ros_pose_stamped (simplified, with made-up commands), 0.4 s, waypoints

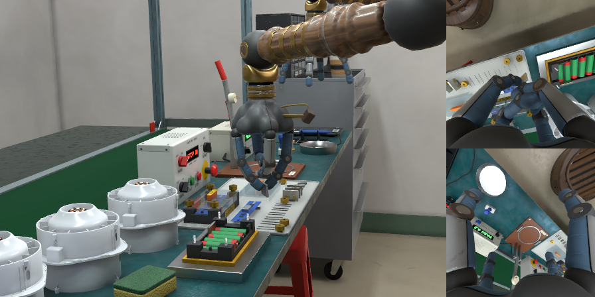R 621 -348 275, 0 0 -100, 0 100 0, 195, tips 0 -110 179, 109 0 179, 0 109 179, -109 0 179. L 601 391 110, -3 4 -100, -50 86 5, 0, tips 0 -14 154, 9 -1 178, 0 25 113, -11 0 179. Base. Camera 272 1627 426, 32 -93 -18, -95 -32 -3
right_pose: {position: {x: 0.6212, y: -0.3480, z: 0.2754}, orientation: {x: 0.000, y: -1.000, z: 0.000, w: 0.000}}
right_gripper: {position: 0.1954}
right_thumb: {thumb_x: 0.0000, thumb_y: -0.1096, thumb_z: 0.1789}
right_index: {index_x: 0.1094, index_y: 0.0000, index_z: 0.1790}
right_middle: {middle_x: 0.0000, middle_y: 0.1094, middle_z: 0.1790}
right_ring: {ring_x: -0.1094, ring_y: 0.0000, ring_z: 0.1790}
left_pose: {position: {x: 0.6009, y: 0.3905, z: 0.1103}, orientation: {x: 0.260, y: -0.965, z: -0.023, w: 0.009}}
left_gripper: {position: 0.0000}
left_thumb: {thumb_x: 0.0000, thumb_y: -0.0141, thumb_z: 0.1538}
left_index: {index_x: 0.0094, index_y: -0.0007, index_z: 0.1780}
left_middle: {middle_x: 0.0000, middle_y: 0.0249, middle_z: 0.1127}
left_ring: {ring_x: -0.0114, ring_y: -0.0004, ring_z: 0.1792}
base: {forward: 0.0000, left: 0.0000, turn_left: 0.000}

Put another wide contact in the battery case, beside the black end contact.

right_pose: {position: {x: 0.6213, y: -0.3478, z: 0.2754}, orientation: {x: 0.000, y: -1.000, z: -0.001, w: 0.000}}
left_pose: {position: {x: 0.6023, y: 0.4880, z: 0.1096}, orientation: {x: 0.113, y: -0.993, z: -0.009, w: 0.017}}
left_thumb: {thumb_x: 0.0000, thumb_y: -0.0160, thumb_z: 0.1530}
left_index: {index_x: 0.0040, index_y: -0.0011, index_z: 0.1749}
left_middle: {middle_x: 0.0000, middle_y: 0.0257, middle_z: 0.1125}
left_ring: {ring_x: -0.0068, ring_y: 0.0000, ring_z: 0.1768}
base: {forward: 0.0000, left: -0.0001, turn_left: 0.000}
